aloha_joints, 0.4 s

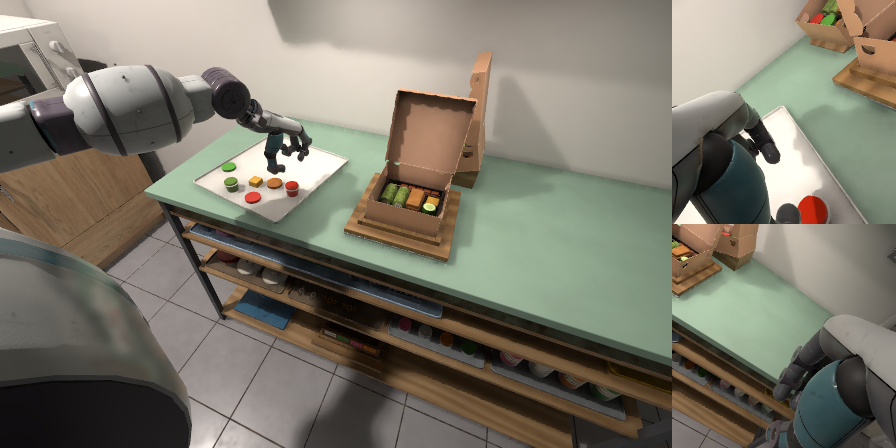R joints 149 81 -97 141 -96 70 -138, 521 -250 292, 1 0 -100, 93 38 1, 22, tips 21 36 153, 30 80 154, 6 79 154. L joints -8 81 36 104 77 -49 15, 635 630 86, 3 -8 -100, -100 -7 -2, 30, tips 24 -23 135, 24 -93 137, 9 -55 92. Torso joints 366. Base. Head 44 44. Camera 216 57 540, 52 50 -69, 69 -72 0
[-0.144, 1.411, 0.634, 1.808, 1.351, -0.861, 0.266, 0.26, 0.024, -0.023, 0.135, 0.024, -0.093, 0.137, 0.009, -0.055, 0.092, 2.598, 1.417, -1.691, 2.469, -1.677, 1.224, -2.412, 0.19, 0.021, 0.036, 0.153, 0.030, 0.080, 0.154, 0.006, 0.079, 0.154, 0.366, 0.000, 0.000, 0.000, 0.767, 0.767]

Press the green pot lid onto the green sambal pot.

[-0.141, 1.342, 0.689, 1.628, 1.457, -0.894, -0.006, 0.26, 0.024, -0.023, 0.135, 0.024, -0.093, 0.137, 0.009, -0.054, 0.092, 2.598, 1.416, -1.690, 2.469, -1.677, 1.226, -2.411, 0.19, 0.021, 0.037, 0.153, 0.030, 0.080, 0.154, 0.006, 0.079, 0.154, 0.366, 0.000, 0.000, 0.000, 0.766, 0.766]
